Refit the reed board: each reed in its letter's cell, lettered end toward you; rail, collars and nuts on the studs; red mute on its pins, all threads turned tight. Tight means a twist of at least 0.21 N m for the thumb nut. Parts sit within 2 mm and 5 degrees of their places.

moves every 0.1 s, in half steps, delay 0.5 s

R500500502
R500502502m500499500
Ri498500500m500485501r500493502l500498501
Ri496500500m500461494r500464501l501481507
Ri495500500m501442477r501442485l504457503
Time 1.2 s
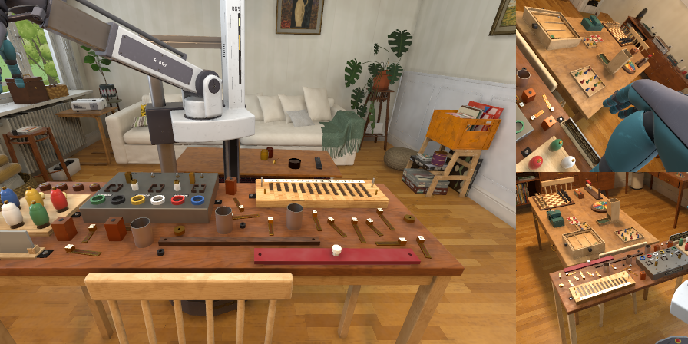C527 R363523395500600500534500406093t515490622i521603619m504605623r487605619l472601598e363483442

Rm502448466r503438464l509439482
Rm502469470r504460461l509450468
Ri499500500m501488483r503482471
Rm501496493r501495487l503492483
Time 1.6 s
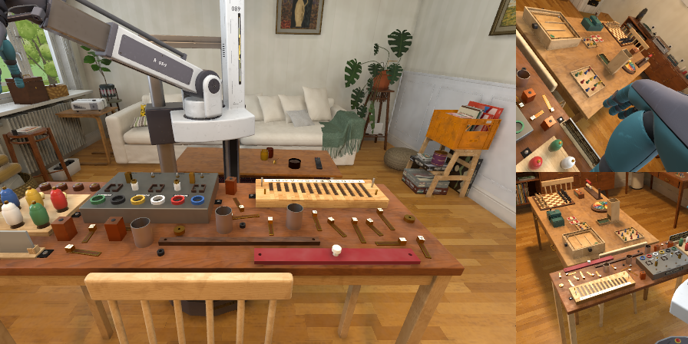C527 R363523395500600500534500406093t515490622i520603619m504597624r487602621l472600599e363483441

Rr500499494
R516502505504506502500t500504500i500497501r500500497l501499497
R538504507510516505500t500508500i500494502l501500498
R569508510519526508500t500510500i499491503
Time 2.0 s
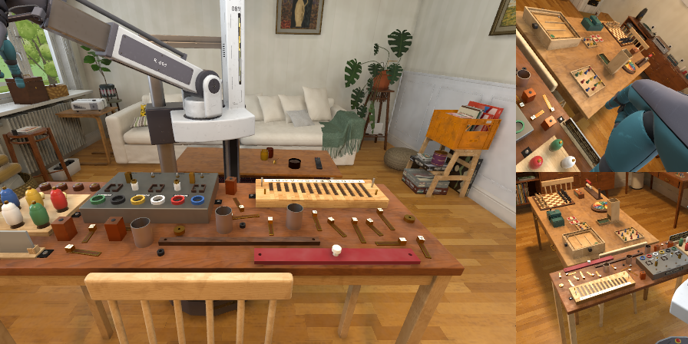C527 R363523395500600500534500406066t515490622i516603619m506538591r491534587l480536582e363483442

R597512514527538510500t500511500i499490503
R611514515531544509500t500511500i499489502
R611514517534544507500t500511500i500489502
R591512514528536504500t500510500i500489501
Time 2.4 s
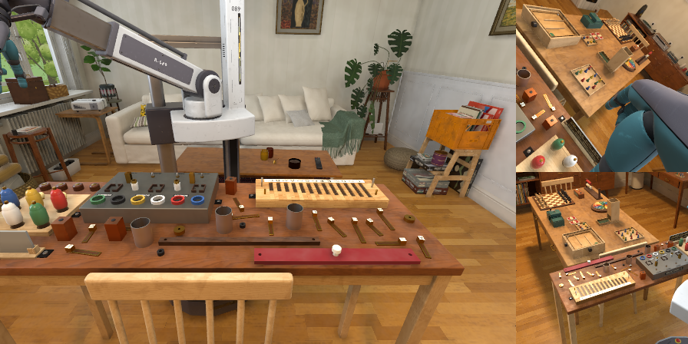C527 R365524396499600502531502405062t515492622i516602619m506536587r491532579l481532571e365483442

R565510510520526502500t500508500i500490501
R538506507512516499500t500506500i500490500
Rt500504500i500490500
Rt500505500
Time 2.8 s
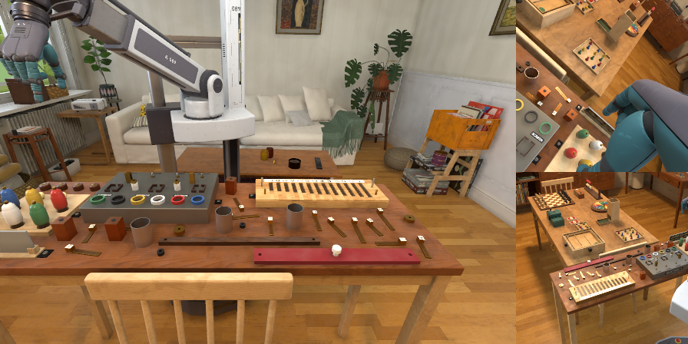C527 R386526399496597523503523403043t515505622i515589622m506536587r491532578l481532570e389482439

R498500502t500506500i500495500
Rt500508500
Rt500501499i500494499m500500499
Rt502517495i503479495m500499497r500499497l501499498
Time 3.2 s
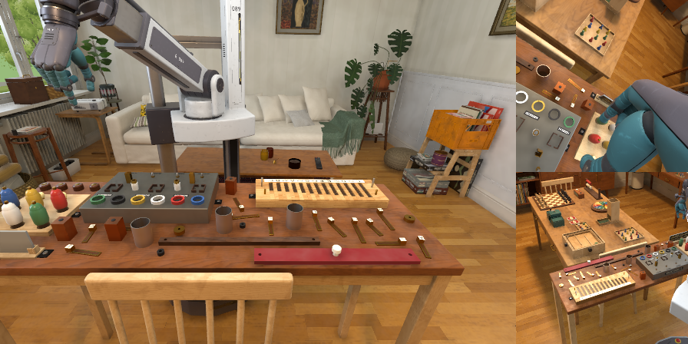C527 R399528402500593536485536408027t515515622i515577623m506536587r491532578l481532570e405482434

R498502504t500501500i500501500m500501500r500499500l501500500
Rt500502500i500502500m500500501
Rt501510497i501494498m500499498r500499498l501500499
Rt502525491i504476492m500498496r500499496l502499496
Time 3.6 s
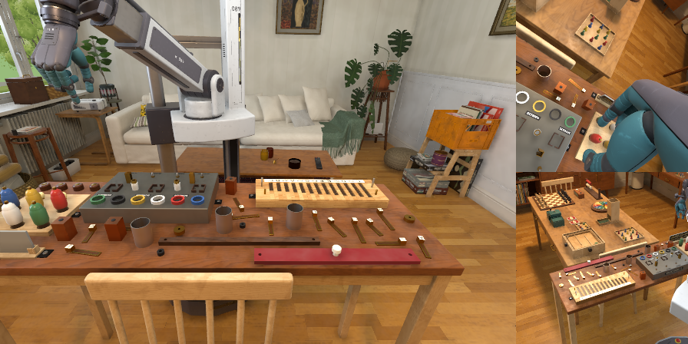C527 R399528402500593536486536408017t515522622i515570623m506536587r491532578l481532570e405482434

Rt502522492i503478493
R500500504t498488504i497516503m500501503r500501502l500501502
R500490504i497519504r500501503l500501502e509496471
R500474504e507478468
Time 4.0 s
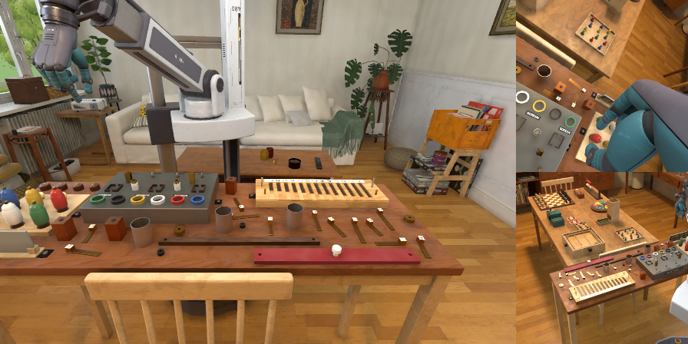C527 R398528402500593536486536408009t516526621i516565622m507536587r491531578l482532570e405482434

R498458502l500501502e507462466
R498450502e507456466
R498448502e507454466
R500452504e507458466
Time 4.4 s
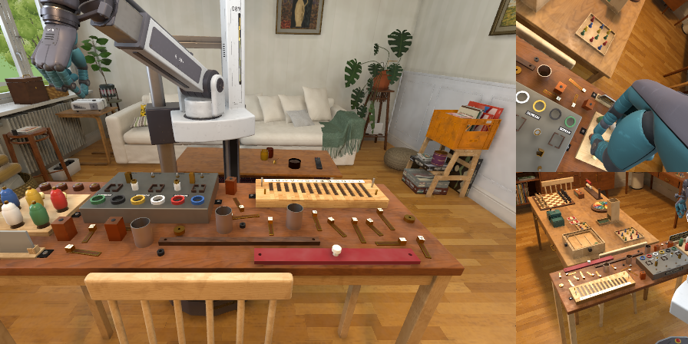C527 R399528402500593536486536408000t516536619i517558621m507535585r491531577l482531568e405482434

R500462504l500500501e507466468
R500478504
R498494502
hold
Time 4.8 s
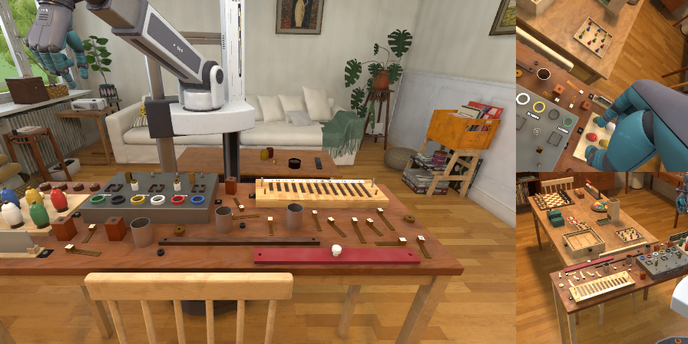C527 R398518402500593536486536408012t515525622i515570623m507536587r491531578l482532570e405474434

hold
hold
R520500502502498500500
R544498500
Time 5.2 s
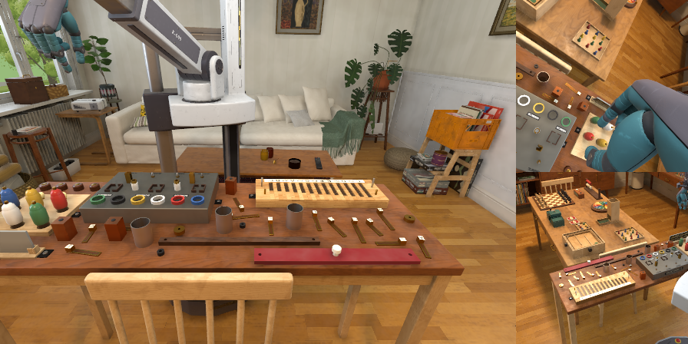C527 R399511402500593536486536408013t515525622i515570623m507536587r491531579l482532570e405466435

R573498496502496502500
R593498494502492504500
R609498493502492504500
R613496494502492504500
R607496493502492504500
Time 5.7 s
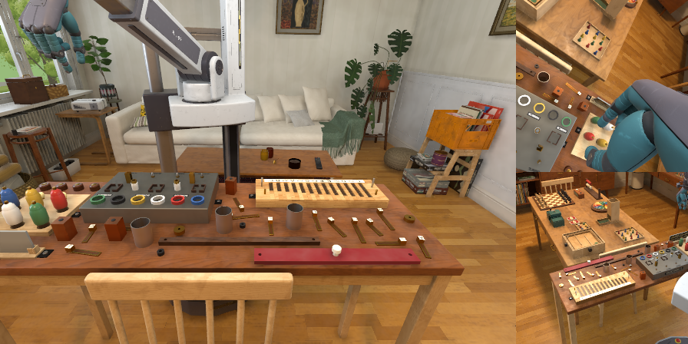C527 R400511402500593537486537408013t515525622i515570623m507536587r491531579l482532570e406466434

R595498494502492502500
R573500496502494500500
R548500498
R524500500500498500500
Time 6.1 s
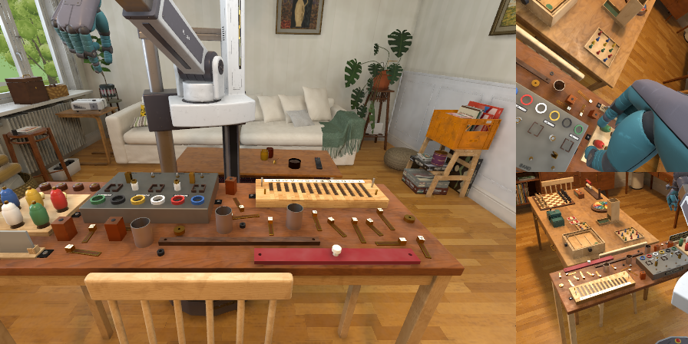C527 R419511400495592538490538408013t515525622i515570623m507536587r491531579l482532570e422465433

R506500501
hold
hold
hold
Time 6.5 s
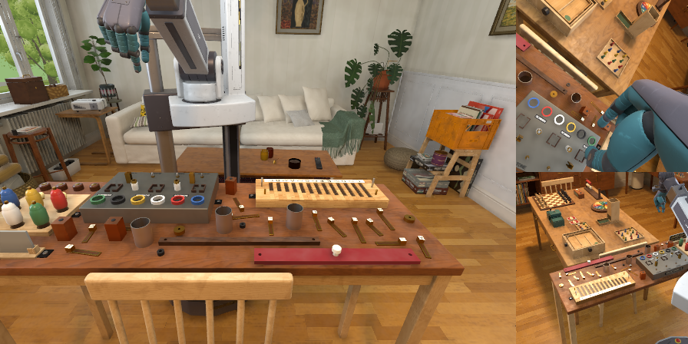C527 R439510399490591539493539408013t515525622i515570623m507536587r491531579l482532570e440465431

hold
R522506498500494498500
R549512492500484496500
R579516487499474494500
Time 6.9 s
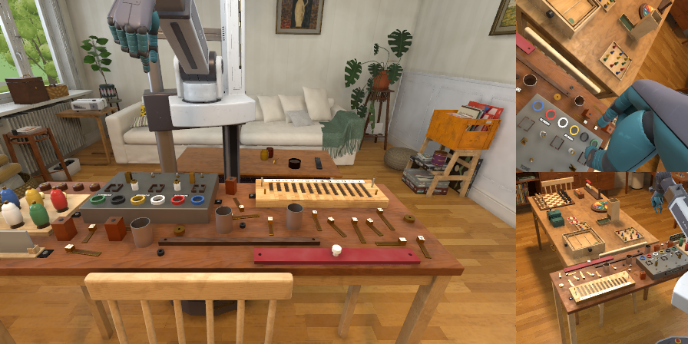C527 R443510399489591539494539408013t515525622i515570623m507536587r491531579l482532570e443465430

R602520483499468492500
R616524480499464490500
R622528478499462488500
R624526478499462488500
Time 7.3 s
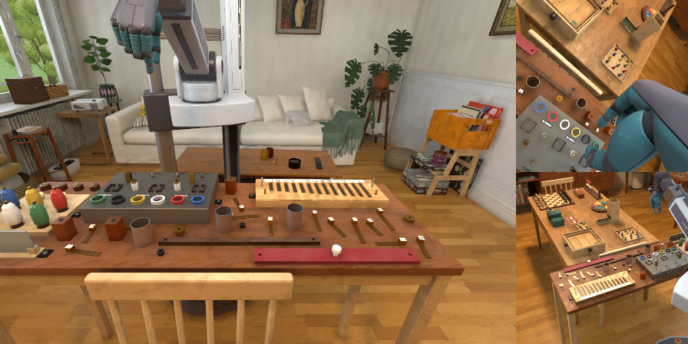C527 R446511398489591539498539408013t515525622i515570623m507536587r491531579l482532570e444465430

R624526478501462488500
R626526479501460488500
R624528476501460488500
R616526478503464488500
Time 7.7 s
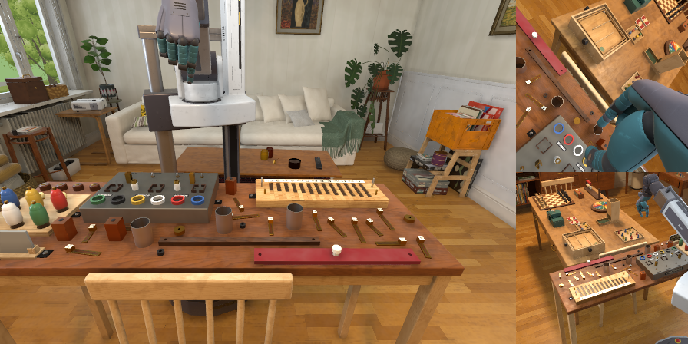C527 R468516394485592536522538410013t515525622i515570623m507536587r491531579l482532570e457468426

R606522481503468490500
R584518485503474492500
R557512491501482494500
R526506496500492496500
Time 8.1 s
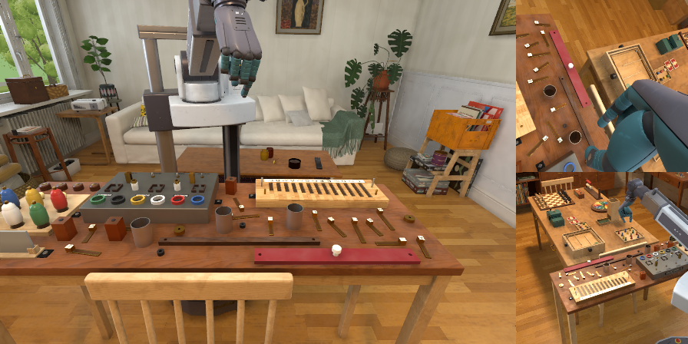C527 R495521389481593532550537422013t515525622i515570623m507536587r491531579l482532570e475472419

R506502501
hold
hold
hold
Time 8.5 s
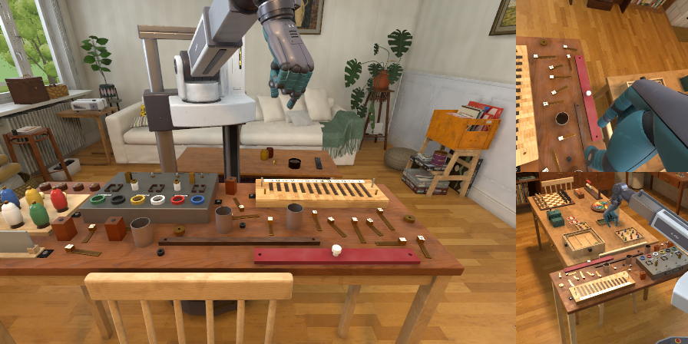C527 R516526385479593530567536435013t515525622i515570623m507536587r491531579l482532570e491476411

hold
hold
R496498500
hold
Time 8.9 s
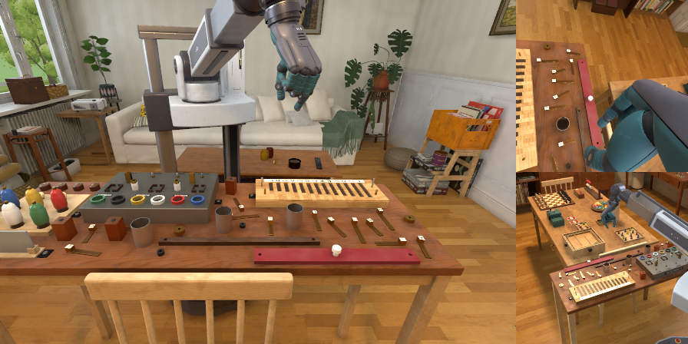C527 R518526384480593530569535437013t515525622i515570623m507536587r491531579l482532570e494477410

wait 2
R506484519496500502500
R515466537494504505500
R523448558489506511500
R530434573487508515500
R537424583485510517500
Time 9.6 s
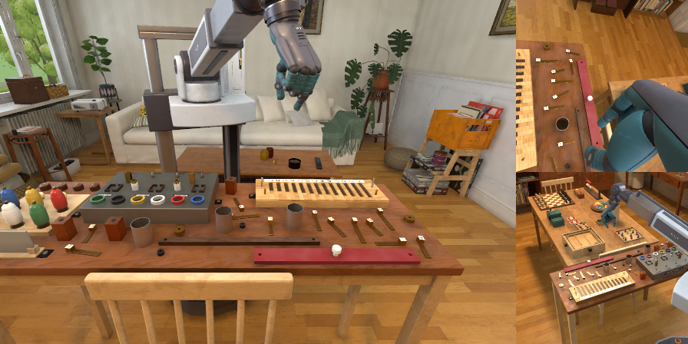C527 R518526384480593530569535437013t515525622i515570623m507536587r491531579l482532570e494476409

R539420586484510519500
R537424581486508519500
R534430575489508517500
R525446558491506513500
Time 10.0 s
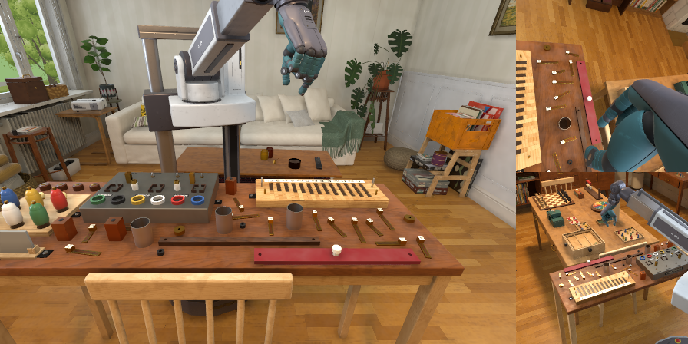C527 R522518393475594524565535433013t515525622i515570623m507536587r491531579l482532570e498471418

R515464539495504508500
R506482519498504504500
hold
hold
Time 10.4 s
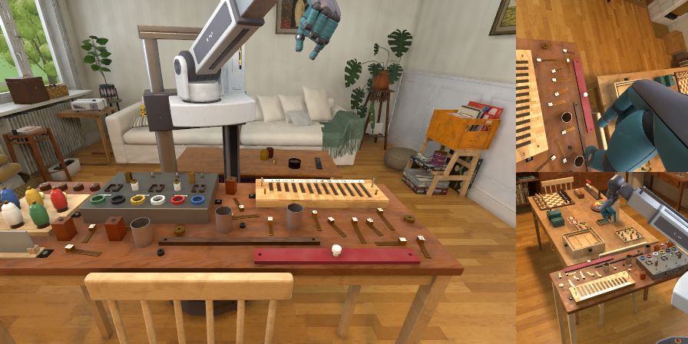C527 R529501410465592515556534424013t515525622i515570623m507536587r491531579l482532570e511457439

hold
R484522497500512498500t501501500i500502500
R469546489499530494500t501502500
R453572482495548490500t501508498i501495499m500500498r500500498l501500499
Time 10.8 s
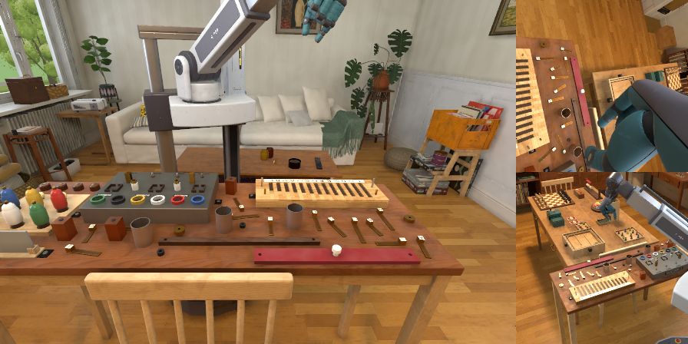C527 R533494417460591513551534421013t515525622i515570623m507536587r491531579l482532570e518451449

R442590479491560489500t500501500i500502500m500500499r500500499l500500501
R436602476489566489500t500499500i499500500l500500501
R434604476489568489500m500500501l500500501
R434604476487570491500
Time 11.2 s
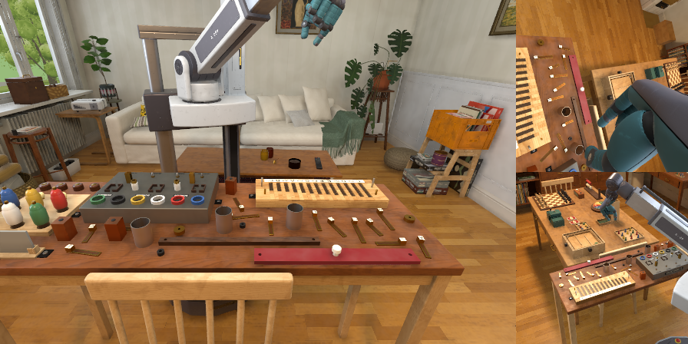C527 R531497416462591516546533418013t515525622i515570623m507536587r491531579l482532570e517452448

R434604476484570495500i500499500
R436604476484570497500t501510497i502493499m500500498r500500498l501500499
R436604476484570497500t502520494i503483497m500498496r500499496l501499496
R436604478484570499500t500498501i500501501m499500500r499500500l500500501
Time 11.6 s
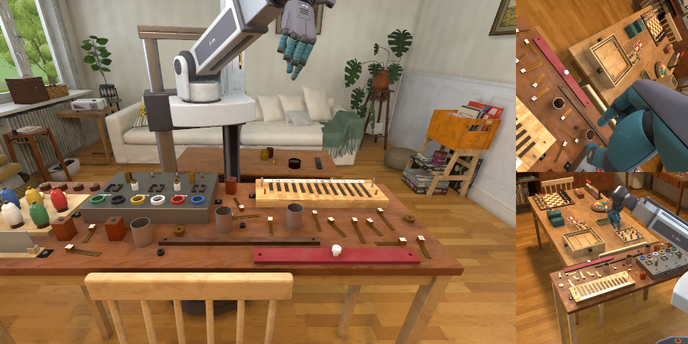C527 R520517411479595524508526404011t515528622i515571623m507536586r491531578l482532570e509469447

R438604479484570503500t499497501i499503501m500500501r500500501l500500501
R440606477484570505500t498487504i498509502m500501503
R440606477484570505500t499493501m500501501l500501501
R442608479485568507500
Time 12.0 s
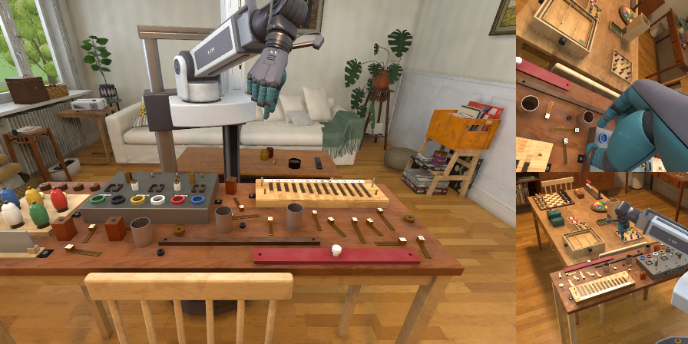C527 R507540405496598521459517411005t516531621i516567622m507536586r491531578l482532570e501489445

R447608481489560507500i500501500
R461608485491546507500
R473606490494532505500
R486584497498516502500
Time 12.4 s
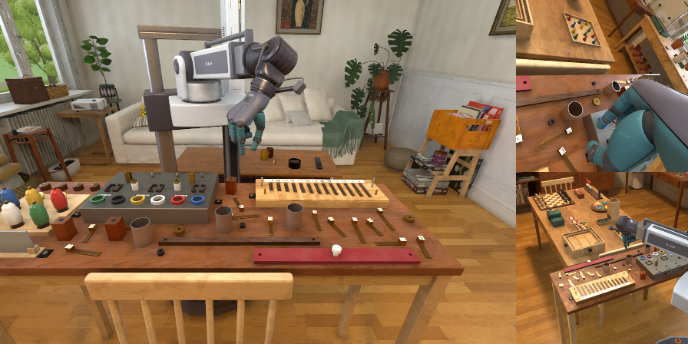C527 R494563400503599510419508442007t515529622i515567623m506536587r491531578l482532570e497508439

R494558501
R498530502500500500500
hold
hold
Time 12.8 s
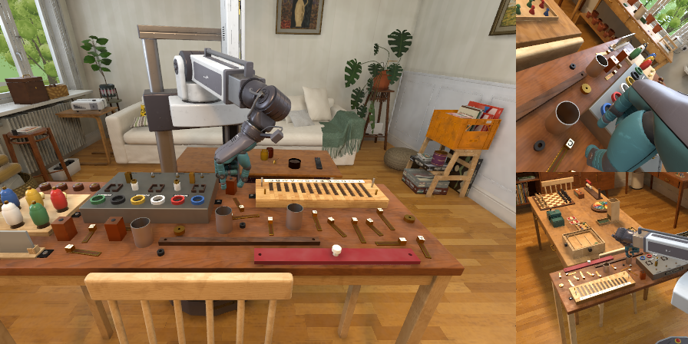C527 R484586395501600501402501478011t515526622i515569623m506536587r491531578l481532570e496529430

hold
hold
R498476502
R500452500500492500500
